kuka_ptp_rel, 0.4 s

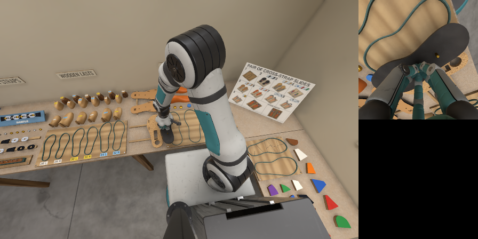R joints -30 31 127 1 22 -61, 409 207 72, 0 0 -100, -1 100 0, 0, tips 0 -6 146, 7 -2 147, 4 8 147, -4 8 147, -7 -2 147. Torso joints 773. Base. Camera 7 179 862, 49 -7 -87, -15 -99 0

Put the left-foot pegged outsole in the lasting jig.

PTP_REL {A1 5.82, A2 2.12, A3 2.47, A4 1.15, A5 -4.65, A6 -7.37}
GRIP(32.5)
